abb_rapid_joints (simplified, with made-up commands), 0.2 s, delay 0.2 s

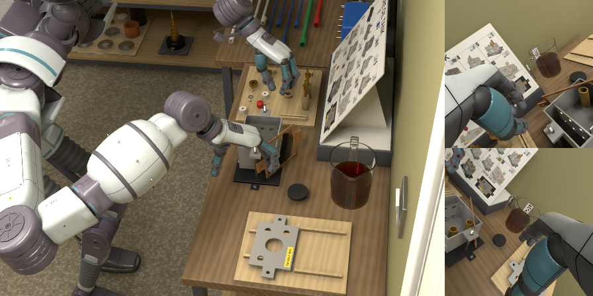R joints 107 70 -63 123 -106 73 -147, 665 -276 1040, 0 0 -100, 94 34 0, 118, tips 21 -12 152, 30 127 154, 6 127 154. L joints 144 47 -111 124 58 -57 76, 704 61 1025, 11 -10 -99, -96 26 -14, 16, tips 21 -40 153, 34 -76 155, 9 -76 154. Torso joints 380. Base. Camera 934 -1412 2238, -19 69 -70, 98 20 -7
T_ROB_R: MoveAbsJ [107.2,70.2,-62.9,123.1,-106.2,72.8,-147.0], v10, fine, tool0;
T_ROB_R: g_MoveTo 118.3;
T_ROB_R: Set_thumb [21.1,-11.5,152.5];
T_ROB_R: Set_index [29.6,127.0,154.4];
T_ROB_R: Set_middle [5.6,127.3,154.4];
T_ROB_L: MoveAbsJ [144.2,46.9,-110.6,123.6,58.3,-56.6,76.1], v10, fine, tool0;
T_ROB_L: g_MoveTo 15.9;
T_ROB_L: Set_thumb [21.5,-39.8,153.5];
T_ROB_L: Set_index [33.7,-76.2,154.8];
T_ROB_L: Set_middle [9.0,-75.9,154.5];
Set_torso [380.3];
Set_base [0.0,0.0,0.0];

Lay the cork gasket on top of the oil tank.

T_ROB_R: Set_thumb [21.1,-11.6,153.2];
T_ROB_R: Set_index [29.9,127.8,154.3];
T_ROB_R: Set_middle [5.6,127.6,154.4];
T_ROB_L: MoveAbsJ [141.8,44.7,-109.2,120.0,58.1,-48.8,68.6], v150, fine, tool0;
T_ROB_L: g_MoveTo 13.3;
T_ROB_L: Set_thumb [21.5,-40.8,153.5];
T_ROB_L: Set_index [33.7,-74.2,154.8];
T_ROB_L: Set_middle [9.0,-74.9,154.5];
Set_base [0.0,0.1,0.0];
